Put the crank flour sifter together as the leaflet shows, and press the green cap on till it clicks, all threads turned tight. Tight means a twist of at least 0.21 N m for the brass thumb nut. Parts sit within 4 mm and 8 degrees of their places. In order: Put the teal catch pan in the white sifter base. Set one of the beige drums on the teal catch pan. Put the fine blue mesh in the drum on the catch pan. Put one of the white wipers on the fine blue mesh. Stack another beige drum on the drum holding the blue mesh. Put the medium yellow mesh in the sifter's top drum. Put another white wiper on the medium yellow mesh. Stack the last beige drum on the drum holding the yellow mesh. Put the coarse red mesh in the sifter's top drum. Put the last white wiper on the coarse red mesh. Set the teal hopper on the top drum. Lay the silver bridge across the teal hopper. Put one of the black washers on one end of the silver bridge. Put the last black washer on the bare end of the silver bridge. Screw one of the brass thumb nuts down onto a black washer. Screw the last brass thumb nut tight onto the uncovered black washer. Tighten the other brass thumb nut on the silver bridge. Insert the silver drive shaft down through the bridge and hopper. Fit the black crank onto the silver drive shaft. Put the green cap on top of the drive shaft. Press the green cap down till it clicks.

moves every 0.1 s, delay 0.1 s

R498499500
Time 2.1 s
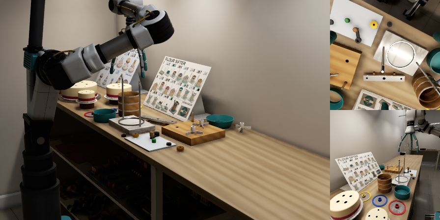C516 R467601759500600500452500588175t500404700i583548700m417548700e494544673

B499503505
B497509517
R498499502 B494519533
B490528548
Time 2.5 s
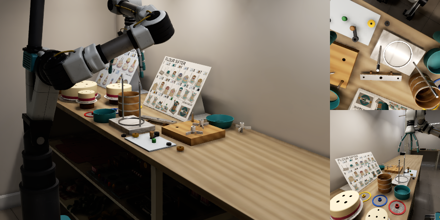C516 R464601762499600501449499586175t500404700i583548700m417548700e493544677

B487535560
B486538568
B486538570
B486536567
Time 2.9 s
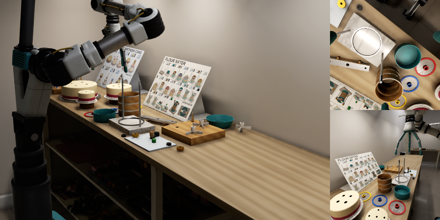C516 R439601790500600500435500576175t500404700i583548700m417548700e484543709

B487531560
B490525548
B493517534
B497509517
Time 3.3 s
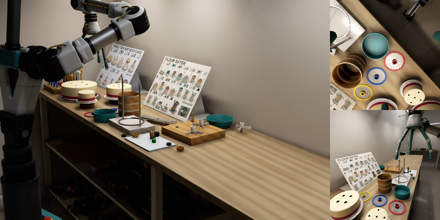C516 R413601809500600500423500564175t500404700i583548700m417548700e472544737

hold
hold
hold
hold
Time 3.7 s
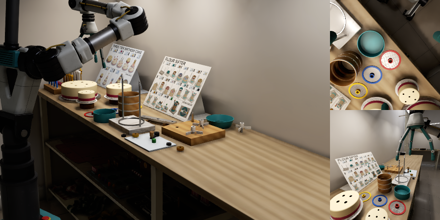C516 R412601810500600500422500563175t500404700i583548700m417548700e470544741

hold
hold
hold
hold
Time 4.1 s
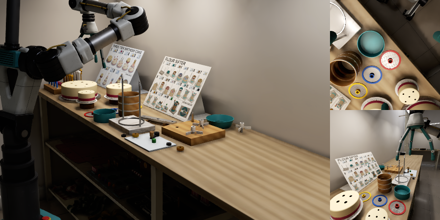C516 R411601810500600500422500563175t500404700i583548700m417548700e469544741

hold
R499493500
R499487500500502500500t500503500i498499500m502499500
R503482501500510500500t500508500i493496500m507496500
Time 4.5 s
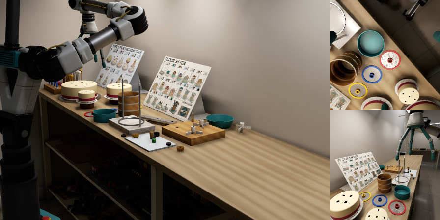C516 R411600810500600500422500563175t500404700i583548700m417548700e469543742

R507486502500521500500t500512500i490494500m510494500
R513508503500532500500t500511500i490495500m510495500
R517534504500540500500t500511500i491495500m509495500e508506489
R519554504500544500500t500511500i491495500m509495500
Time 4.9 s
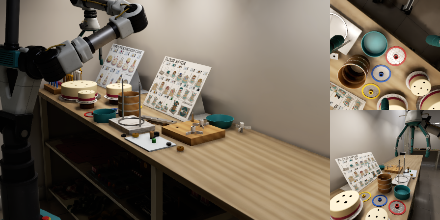C516 R414599811500600500441500580151t500418700i571541700m429541700e468541740

R520562504500546499500t500511500i491494500m509494500
R519564504500546499500t500504501i494496501m506496501
R518565504500545499500t500518501i477487501m523487501
R517566504501541500500t500502499i498499499m502499499e511526499
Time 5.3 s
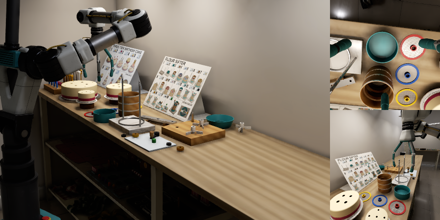C516 R422620813500600499490501600127t500430700i560535700m440535700e472546737

R514565503501534500500t500512499i486492499m514492499e510525500
R509562501501523500500t500492499i510506499m490506499
R504556500
R500544500
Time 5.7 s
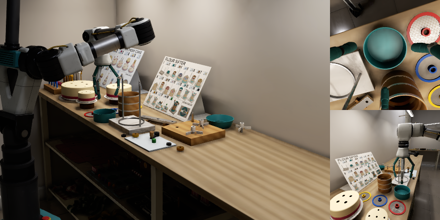C516 R426642814500600500527500596112t500436700i553531700m447531700e475555738

R499530500500501499500
R498515500
R498506500
hold
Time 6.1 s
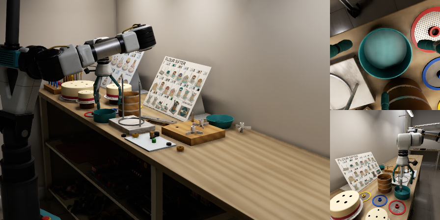C516 R427652814500600499529500596124t500431699i559534700m441534700e477561740

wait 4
R498498500
R497497500
hold
hold
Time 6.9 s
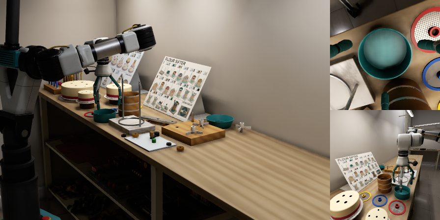C516 R426653814500600500529500596124t500431699i559534700m441534700e477561740

hold
R499505500
R499512500
R499522499
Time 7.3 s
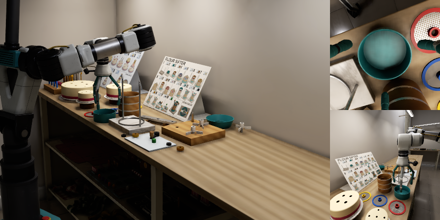C516 R426653814500600500529500596124t500431699i559534700m441534700e476561740

R500529500501500501500e503516501
R499528499
R500522499
R499512499
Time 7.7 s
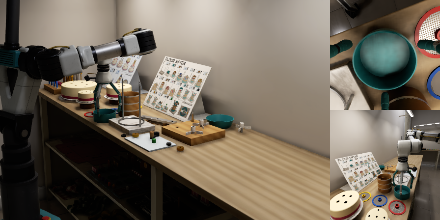C516 R426662814499600500529500596124t500431699i559534700m441534700e477566741

hold
hold
Rt500503500i498499500m502499500
Rt500508500i493496500m507496500
Rt500512500i490494500m510494500
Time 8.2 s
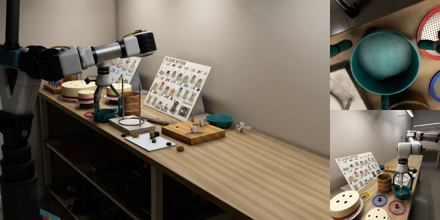C516 R426665814499600500529500596123t500432699i559534700m441534700e478568741

Rt500511500i490494500m510494500
Rt500504500i495497500m505497500
Rt500510500i486491500m513492500
Rt500517499i478486498m522488498
Ri477486498
hold
R499493500m521488499
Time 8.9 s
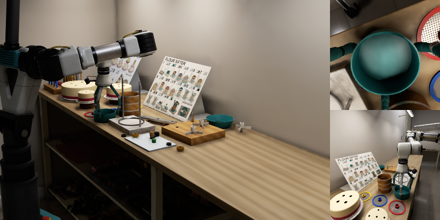C516 R426665814499600500529500596105t500442699i552530700m449530700e478568741

R499485500
R499470500
R499456500
R499443500e496471491
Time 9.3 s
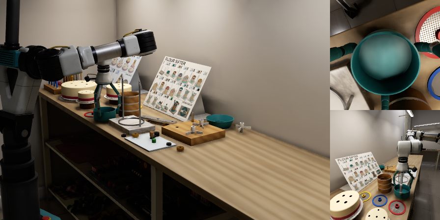C516 R427661814499600500529500596105t500442699i552530700m449530700e477566740

R498436500e495467490
R498432500e493466490
R498431499e493468489
R499432499
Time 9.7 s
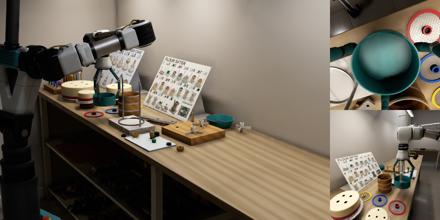C516 R427641814500600501529499596105t500442699i552530700m449530700e476555737

R501431498
R506434493499498500500
R514437486499496500500
R526447477500493500500e503487468
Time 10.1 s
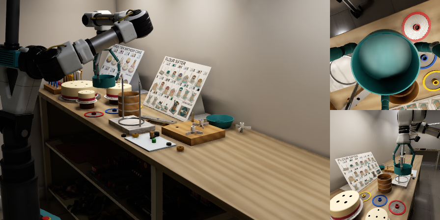C516 R427618813499600501529500596105t500442699i552530700m449530700e473545733

R535456469500490500500
R542467463500488499500
R547476460500486499500
R548486458499486499500e513516452
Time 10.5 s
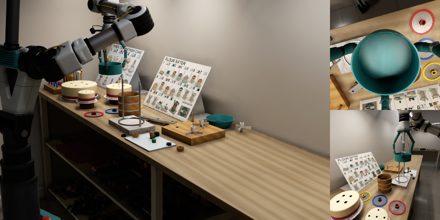C516 R438602804499600501519499598105t500442699i552530700m449530700e475543721

R548496458499486500500e513522451
R544513462499488500500e512526453
R537530467499489499500
R525548477499492499500
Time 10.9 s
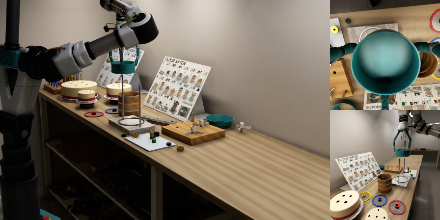C516 R455600790499600501503499600105t500442699i552530700m449530700e480549704

R513558487
R505564495
R500565499e506527490
R498566500
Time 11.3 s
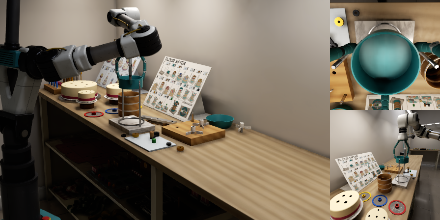C516 R462618784499600500495500600105t500442699i552530700m449530700e483560696

R498565500
R498562500
R498555500
R498542499
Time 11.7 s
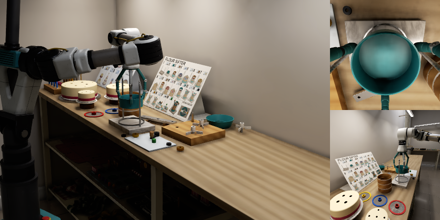C516 R462641784500600499496501600105t500442699i552530700m449530700e485569696

R498528499501500500500e501512497
R499514500e500505498
R498505500
Rm521489498
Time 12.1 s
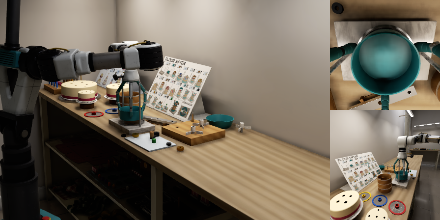C516 R462653784499600500496500600105t500442699i552530700m449530700e485574695

hold
hold
R499502500
R499506499
R499509499
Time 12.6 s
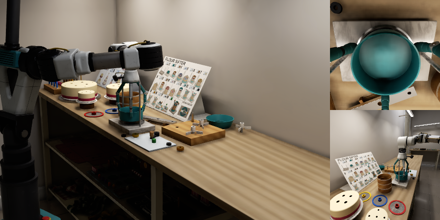C516 R462654784500600500495500600105t500442699i552530700m449530700e485574695

R499510499
R499508500
R499506500
R499503500
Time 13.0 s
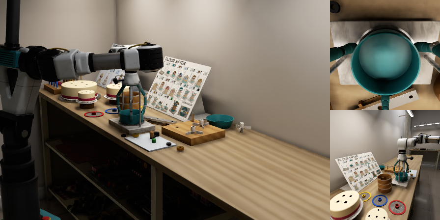C516 R462658784499600500496500600105t500442699i552530700m449530700e486575695

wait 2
Rt500512500i483490499m516492499
Rt500504500i494497500m505497500
Rt500499500i501500500m499500500
Rt500499500i501500500m499500500
R498500500t500498500i501501500m499501500
Rt500498500i502501500m498501500
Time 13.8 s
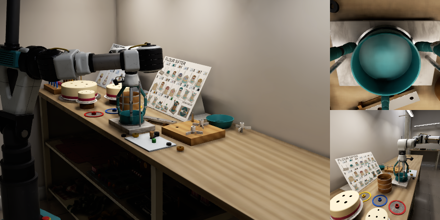C516 R462658784499600500496500600109t500440699i554531699m448531699e486576695

Rt500494500i505502500m495503500
Rt500493500i505503500m494503500
Ri503501500m496502500
hold
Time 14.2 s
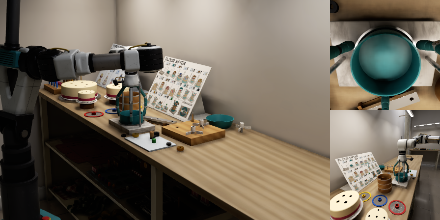C516 R462659784500600500496500600120t500434699i558534699m443534699e486576695

R499497500
R499492500
R499484500
R498469501
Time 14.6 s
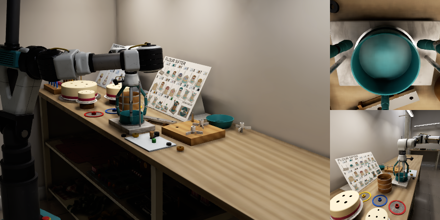C516 R462658784500600500495500600123t500432699i559534699m442534699e486576695

R498455504t500499500i501501500m499500500
R496444513e497474511
R495441524
R493448539
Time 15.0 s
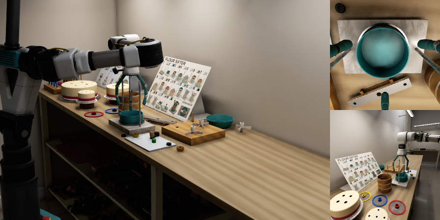C516 R462643786500600501496499600124t500431699i560534700m441534699e485571696

R491461552
R490475562
R490485567
R489491568500500499500e486492566
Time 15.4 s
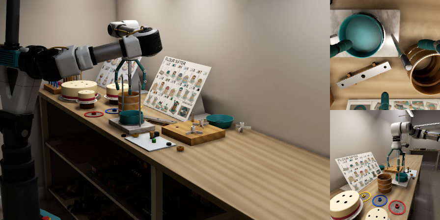C516 R460630804499600500495500600124t500431699i560534700m441534699e483562712

R489495568e483494563
R490501562e482498557
R491506554e483503549
R494513535e489506532
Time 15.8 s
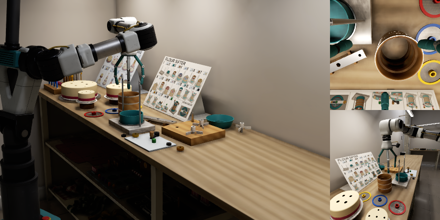C516 R457629826500600499495501600124t500431699i560534700m441534699e478559735

R497516518e496509515
R499511505
hold
hold
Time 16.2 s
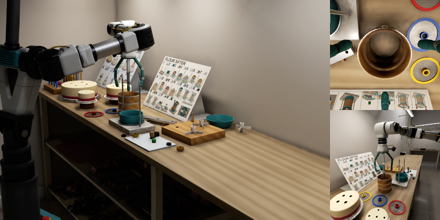C516 R456634833500600500496500600124t500431699i560534700m441534699e475561743

hold
hold
hold
R498504500
R498511500
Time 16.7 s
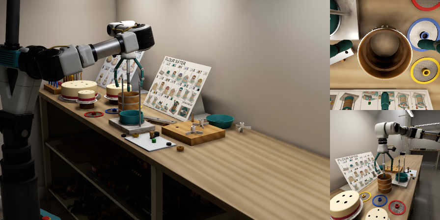C516 R456634833500600500495500600124t500431699i560534700m441534699e475561743

R498522499
R499528499
R499527499
R499521499
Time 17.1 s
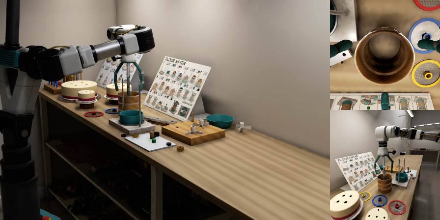C516 R456641833500600500495500600124t500431699i560534700m441534699e476564743

R498512500
hold
hold
Rt500504500i498499500m503499500
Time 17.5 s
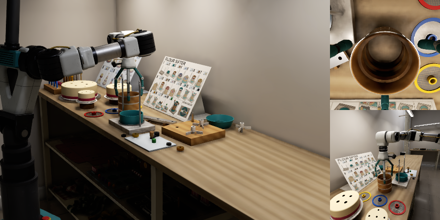C516 R456646833500600500496500600124t500431699i560534700m441534699e477568743

Rt500510500i493496500m507496500
Rt500513500i490494500m511494500
Rt500506500i490494500m509494500
Ri499499500m501499500
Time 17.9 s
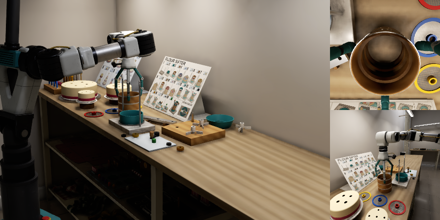C516 R456647833500600500496500600109t500440699i554531699m447531699e477568743

Rt500508500i491495500m509494500
Rt500516500i482490500m518490500
Rt500520499i476487498m524486498
R499497499i477486498
R499492500t500518499
R499484500
R499469500e497485500
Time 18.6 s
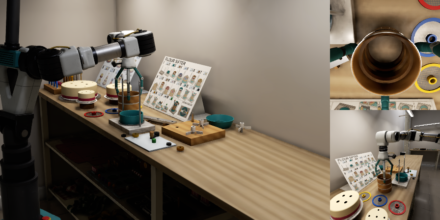C516 R456645833500600500496500600105t500443699i552531699m449530699e477567743

R498454500e495478500
R498441499e494473498
R498434496e493471497
R499432489
